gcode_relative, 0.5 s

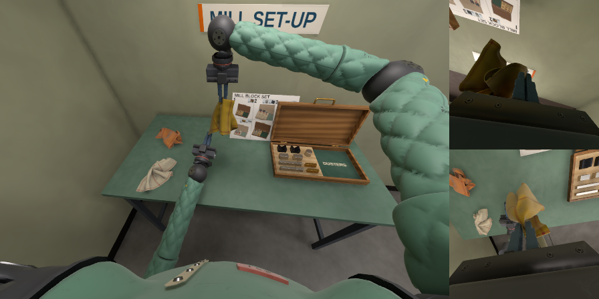R 701 41 1282, 0 0 -100, 0 -100 0, 8. L 715 114 1069, 92 -17 34, 18 98 0, 2. Base. Head 3 47. Camera 142 4 1587, 67 4 -74, 5 -100 0

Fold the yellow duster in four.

T1 G91 G1 X-0.9 Y-8.4 Z-3.5 A0.0 B0.0 C0.0 S5.4
T2 G91 G1 X-1.7 Y4.7 Z5.9 A1.5 B2.6 C-10.0 S0.3
